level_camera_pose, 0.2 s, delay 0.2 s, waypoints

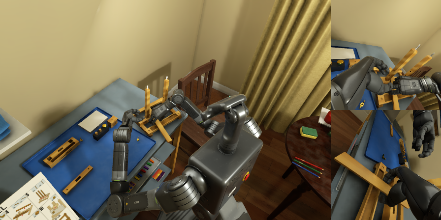R 26 1085 954, -15 96 22, -84 -1 -54, 42, tips 15 18 124, 24 75 125, 6 75 126, -10 41 66, -22 39 60. L -73 959 879, 69 41 60, 66 -2 -75, 32, tips 15 -23 125, 24 -70 126, 7 -70 126, -10 -41 66, -21 -39 60. Base. Camera 1137, 5 72 70, 100 -7 0
R507771489485596522416499446042t500500500i500500500m500500500r500500500l500500500 L482740470569541560566498425032t500500500i500500500m500500500r500500500l500500500 B500500500

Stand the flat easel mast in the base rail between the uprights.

R506771489484596522416498446029t500507500i500493500m500492499l501500499 Lm500499500
